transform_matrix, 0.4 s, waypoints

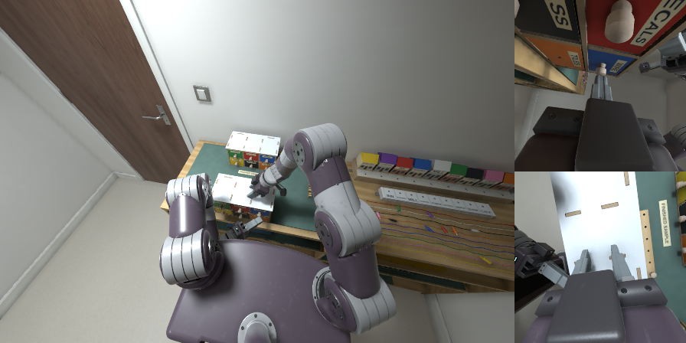R 392 120 176, 0 51 -86, 100 0 0, 39. L 287 64 113, 70 -71 0, 0 0 100, 0. Base. Camera 8 16 869, 58 12 -80, 20 -98 0
right matrix: 0.000 1.000 -0.002 0.392 0.863 0.001 0.505 0.120 0.505 -0.001 -0.863 0.176; gripper: 0.039
left matrix: 0.713 0.001 0.701 0.287 0.701 0.000 -0.713 0.064 -0.001 1.000 -0.001 0.113; gripper: 0.000
base: 0.000 0.000 0.000

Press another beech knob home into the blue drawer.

right matrix: -0.003 1.000 -0.002 0.391 0.870 0.003 0.494 0.120 0.494 0.000 -0.870 0.163; gripper: 0.040
left matrix: 0.706 -0.002 0.708 0.285 0.708 -0.002 -0.706 0.066 0.003 1.000 0.000 0.112
